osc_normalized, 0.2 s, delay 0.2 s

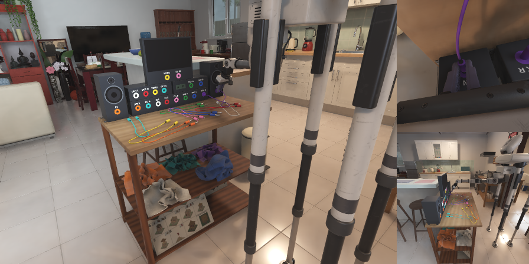R 914 -341 858, 52 0 -85, -1 100 -1, 12. Base. Camera -313 671 1209, 77 -51 -39, -57 -82 -5

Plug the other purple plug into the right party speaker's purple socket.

[0.020, 0.001, -0.003, -0.009, -0.009, -0.010, 1.00, 0.000, 0.000, 0.000]
